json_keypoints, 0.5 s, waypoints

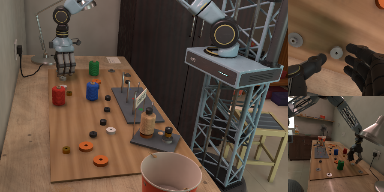R 703 -433 60, 0 1 -100, -8 100 1, 43, tips 0 -35 176, 30 31 178, 0 31 178, -30 31 178. Camera 1171 1009 623, -52 -75 -41, -85 52 11
{"arm": {"points": [703.4, -433.6, 180.4, 705.8, -463.8, 60.1, 701.0, -401.3, 60.6], "thumb": [0.0, -34.5, 176.2], "index": [30.3, 31.5, 177.7], "middle": [0.0, 31.4, 177.7], "ring": [-30.3, 31.4, 177.7]}}

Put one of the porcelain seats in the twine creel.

{"arm": {"points": [702.5, -433.0, 148.9, 705.3, -463.5, 28.7, 700.4, -400.9, 29.1], "thumb": [0.0, -34.4, 176.3], "index": [30.3, 31.8, 177.6], "middle": [0.0, 31.8, 177.6], "ring": [-30.3, 31.8, 177.6]}}
